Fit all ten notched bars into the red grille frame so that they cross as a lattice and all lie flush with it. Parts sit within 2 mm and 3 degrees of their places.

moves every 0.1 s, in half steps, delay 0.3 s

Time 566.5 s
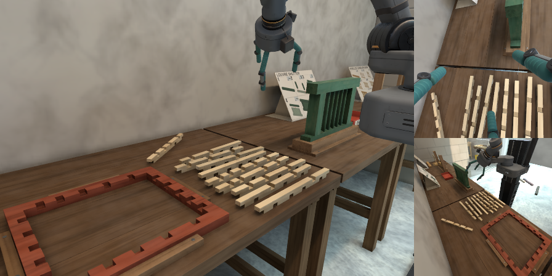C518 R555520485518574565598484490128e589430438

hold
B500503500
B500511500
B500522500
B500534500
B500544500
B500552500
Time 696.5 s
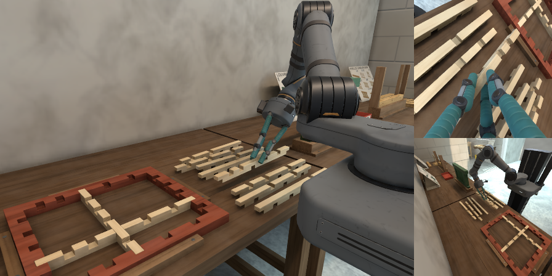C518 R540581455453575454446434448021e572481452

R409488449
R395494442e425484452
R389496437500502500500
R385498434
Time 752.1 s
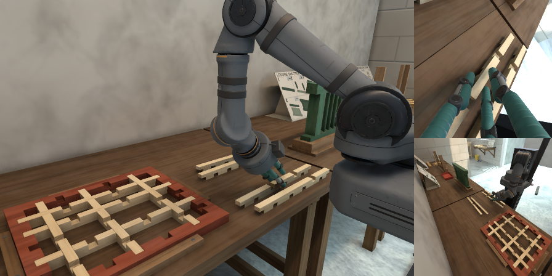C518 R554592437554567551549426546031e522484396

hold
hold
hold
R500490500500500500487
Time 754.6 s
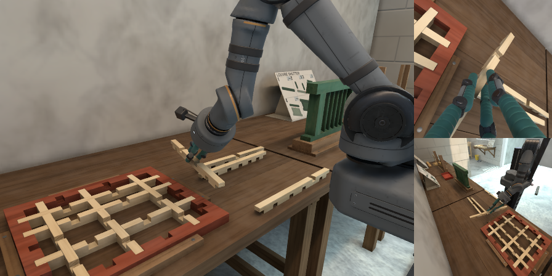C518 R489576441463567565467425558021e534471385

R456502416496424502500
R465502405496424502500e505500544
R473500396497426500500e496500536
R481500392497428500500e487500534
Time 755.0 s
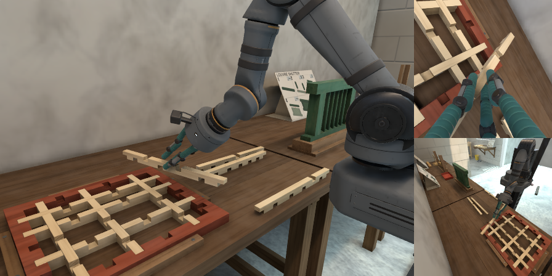C518 R474576428434567536441425531021e539471390

R489502386496428499500e480502530
R495506385496428499500
R500508389497434500500
R503512398497442500500
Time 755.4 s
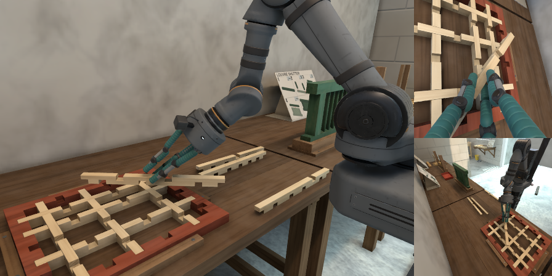C518 R467576406425567497433425497021e538471397

R502514415498452499500
R503516434498462499500
R504518456497476500500
R502520473499486502500
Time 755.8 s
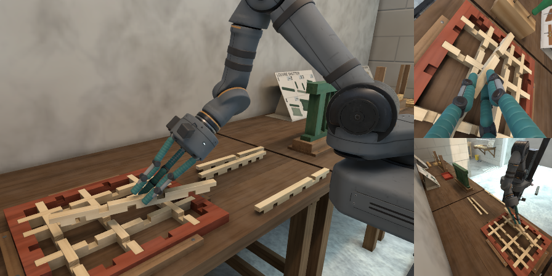C518 R467577383436567462442426467021e532473400

R500518487
R501514496500498500500
hold
hold
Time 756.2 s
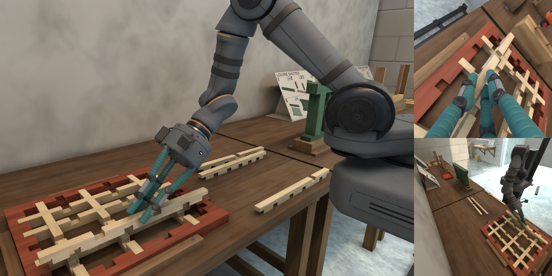C518 R467581373445567449449425457021e526477400

R500500500
hold
hold
hold
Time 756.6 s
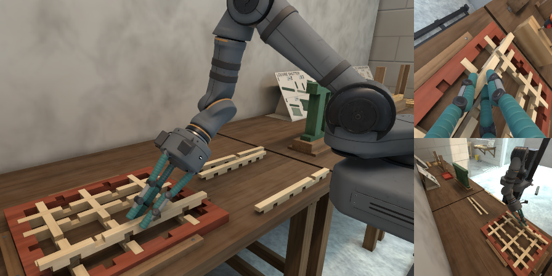C518 R467583372446567449450425456021e524478401

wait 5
R500502500
R502506501
R502510501
R500512503
R499512502
R500510500
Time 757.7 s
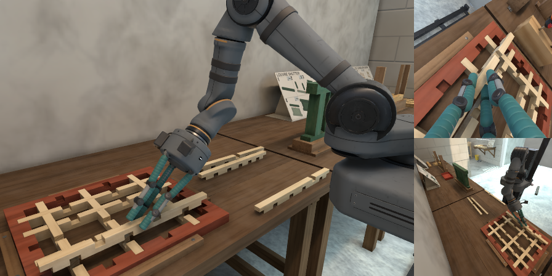C518 R467584372446567449450425456021e524479401

R500510500498500499500
R500510500
R500512500
R500510500
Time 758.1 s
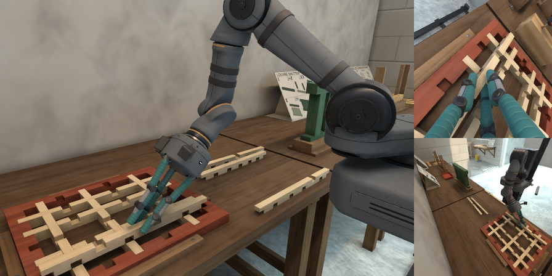C518 R467586372446567449450425456021e523481402

R499506502
R499504502
R501504498
R501506498
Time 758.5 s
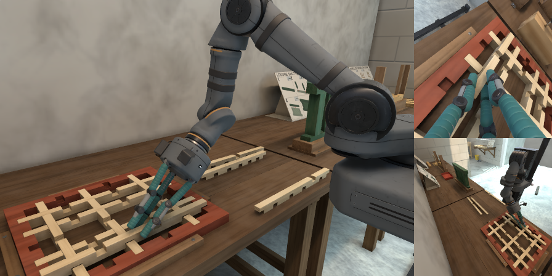C518 R467589372446567448449425457021e521483403

R500510500
R500510500
R500510500
R500510500
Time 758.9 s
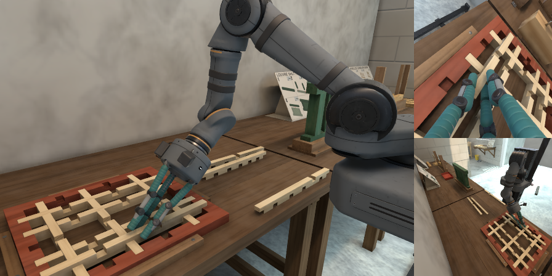C518 R467590372446567449449426457021e521483403

hold
hold
hold
hold
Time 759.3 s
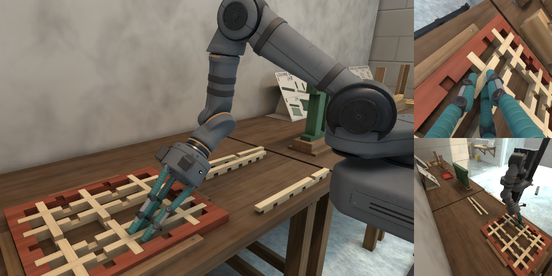C518 R467592372446566448450425457021e520485404

hold
hold
hold
R500500500500500500500
hold
hold
hold
R500500500500500500510
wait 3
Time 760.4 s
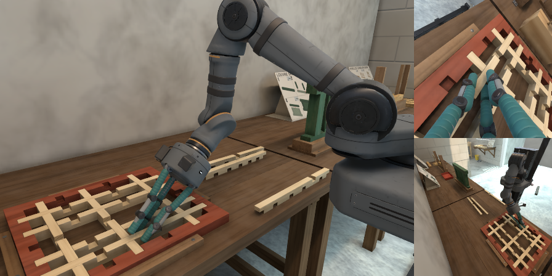C518 R467592372446566448450425457021e520485404

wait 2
R500492500
R500480500
R500466500
R502456501
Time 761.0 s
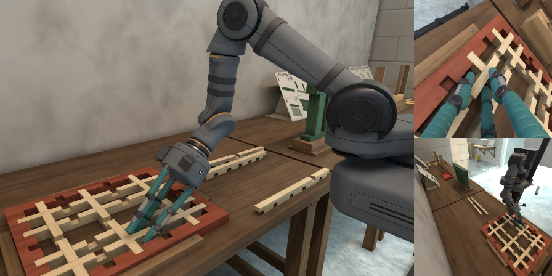C518 R467592372446566448450425457031e520485404

R504456508
R510462519
R519470537
R527476555
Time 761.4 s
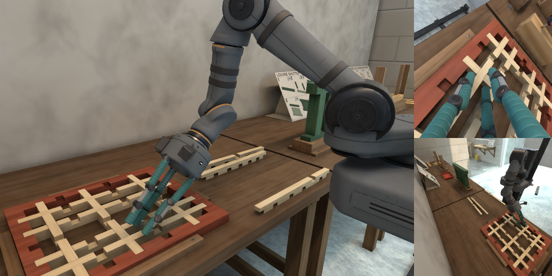C518 R467585372446566449450425457031e523480402

R536482575499502502500
R546486591
R554492606
R558498615499500502500e545504586
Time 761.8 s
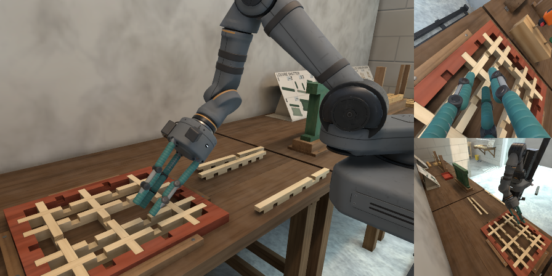C518 R471578380445566449450425457031e529474406

R559500619
R561500617
R558502620500502500500
R558502620
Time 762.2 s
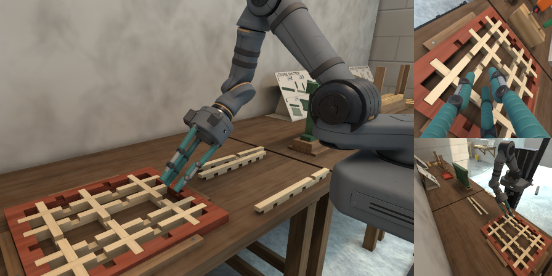C518 R482576402444565449450424458031e538473423

R559500619
R559500619499502502500
R559500619e553528574
R559500619500502503500e554530567
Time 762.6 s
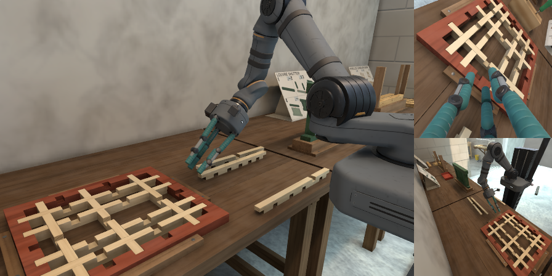C518 R495576427443565450450424459031e549475442

R559502616
R559504616502502501500
R556508610
R551512601500502503500
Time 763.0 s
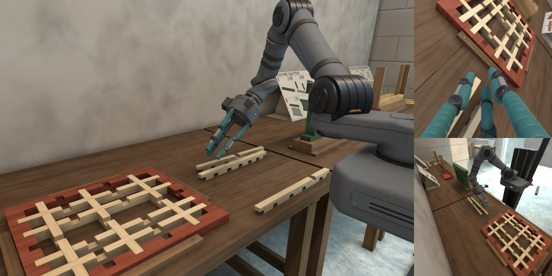C518 R508576453442564450451423459031e561480458

R541518582
R531520566
R518522544
R511522525
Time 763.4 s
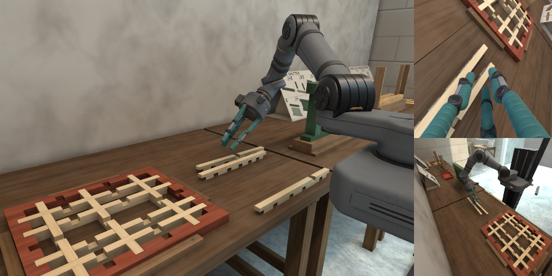C518 R520577477441563450451423460031e572488473

R504518511
R502514504
R500508500500502500500
hold
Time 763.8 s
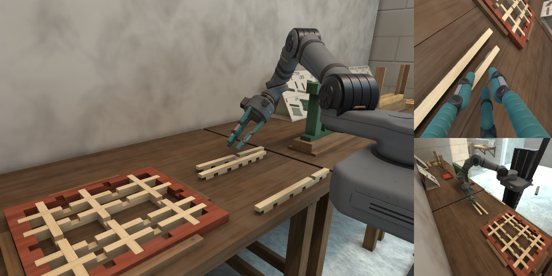C518 R525582487441563450452422460031e576496480

hold
hold
R500516500501502498500
R501530498
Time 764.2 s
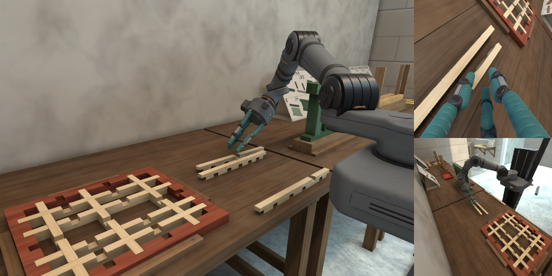C518 R525584487440563450451422460031e577498481

R500534497
R500528500
R500520500
R500510500
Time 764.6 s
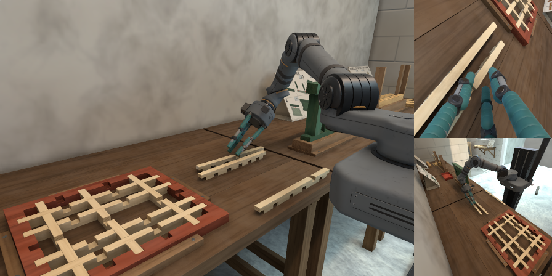C518 R526588487440563451451423461031e577499481

R500504500
hold
hold
R500500500502500501489
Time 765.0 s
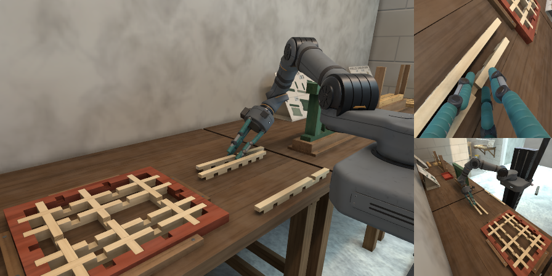C518 R525591487440563451451423460031e576502482

hold
hold
hold
hold
hold
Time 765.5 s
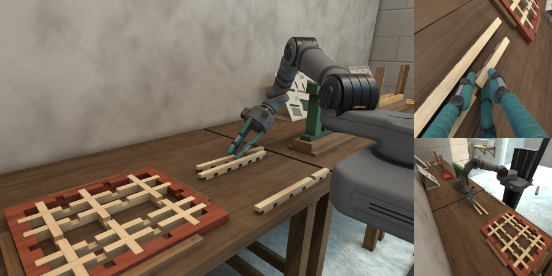C518 R526592487440563452451423460024e577502482

R500490500500500500487e496498492
R500476500
R500462500
R500454500
R494456495498502499500
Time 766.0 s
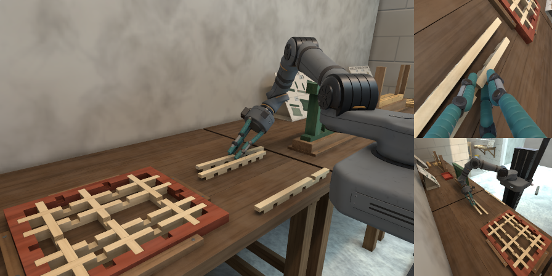C518 R526591487440563452451423460022e576502482

R483464489497506500500
R471470478499514502500
R458476469502520501500
R443482456500526500500
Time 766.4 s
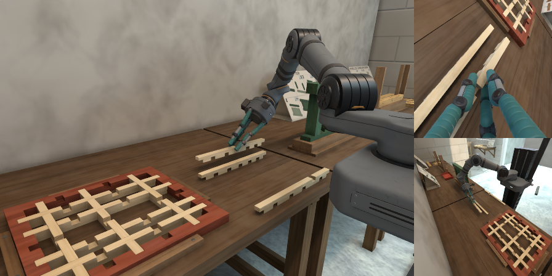C518 R525582487440564452450423460021e576495478

R429486448500532500500
R421492441500538500500
R419496434500540500500e450464413
R424498432498538499500
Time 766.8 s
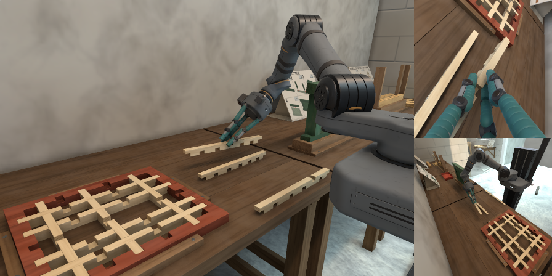C518 R516577480433563462445423468021e572486470

R426500432498538499500
R432500432501538498500
R436500430501536498500
R439500427500536500500
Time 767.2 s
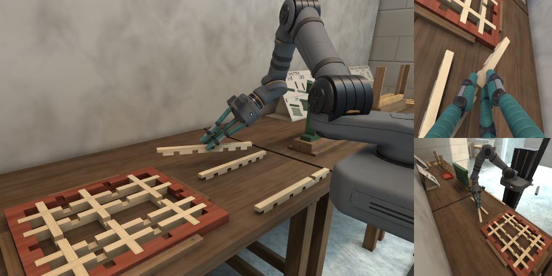C518 R499576467424563483439422485021e562477452

R442500430500536500500
R445500429500536500500e453494376
R449498428501536498500
R451498424501536498500
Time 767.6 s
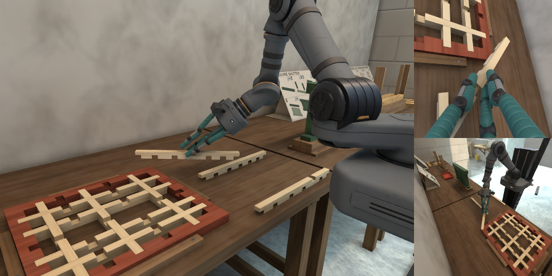C518 R485576452423563504437423502021e551473431

R453498426503536500500
R454498424502534501500
R454498421502534501500
R455498420503534500500
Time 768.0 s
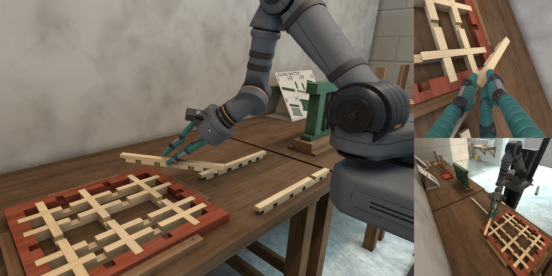C518 R474576436427564524439423519021e541472405

R456500418503534500500
R460504421502532501500
R464508428502530501500
R468512442502524501500
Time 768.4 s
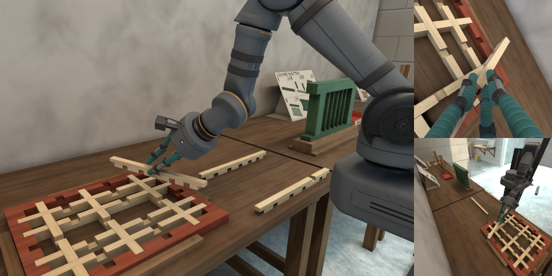C518 R465576419435564541445423533021e534474379

R475514452502518501500
R483518470499512502500
R491518482499508502500
R495516493
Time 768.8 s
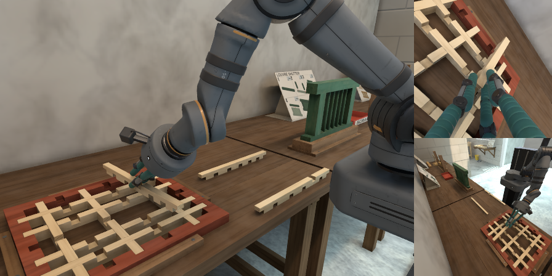C518 R458578403446564554453423543021e527480361

R497512497
R498508499
hold
hold
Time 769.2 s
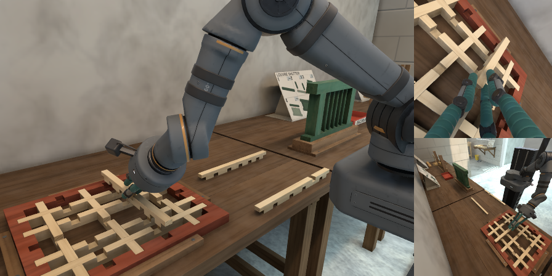C518 R456582399449564558457423547021e524484356

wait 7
R500502500
R501506498502500501500
R501510498
R501512498
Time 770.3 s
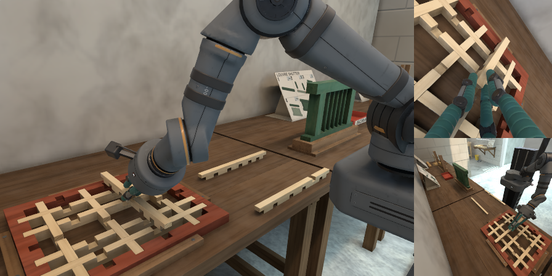C518 R455583398449564558457423547021e523485356

R500512500
R500510500
R500510500
R500512500
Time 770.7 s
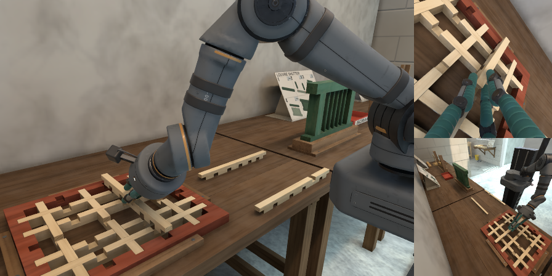C518 R456585398449563558457422546021e522487355

R500512500
R498510499
R498506499
R500504500
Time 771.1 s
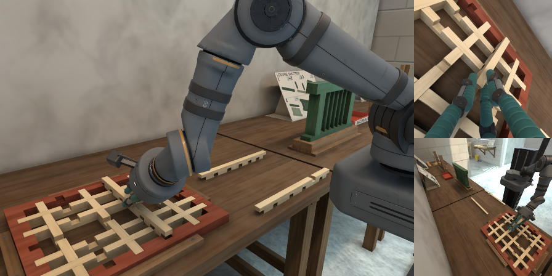C518 R456588398449563558457422546021e521489355

R502504501
R502506501
R502510501
R500512500
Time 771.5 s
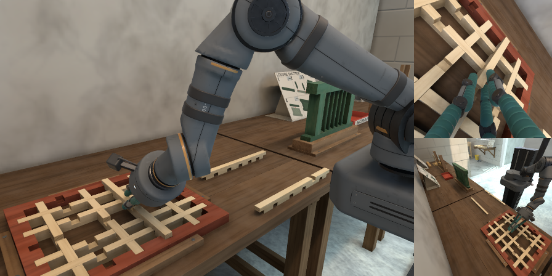C518 R456589398448563558457422546021e521490355

R500510500
R500508500
R500506500
hold
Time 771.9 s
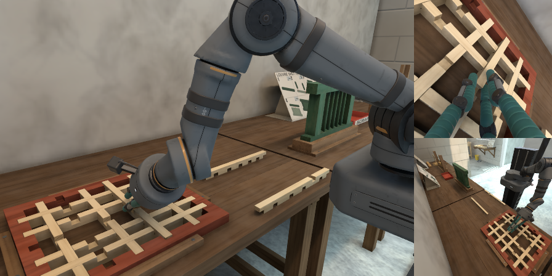C518 R456591398448563558457422546021e520491355

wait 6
R500500500
hold
hold
hold
R500500500500500500510
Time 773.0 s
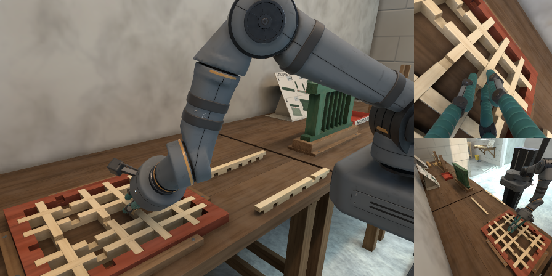C518 R456592398448563558457422546021e519492355

hold
hold
hold
hold
hold
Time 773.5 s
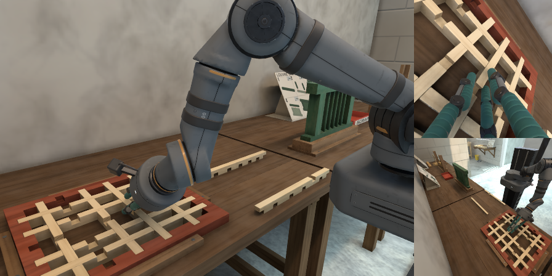C518 R456592398448563558457422546031e519492355

R500492500
R500480500
R500464500
R503454500
R509456502500504500500
R520464507500510500500
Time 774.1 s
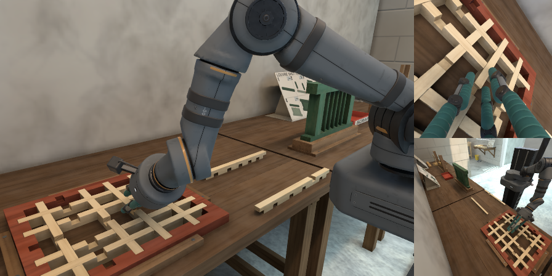C518 R456590398448563558457422546031e520490355

R538470514500518500500
R558476518498524499500
R583482523498534499500
R602488529498542499500
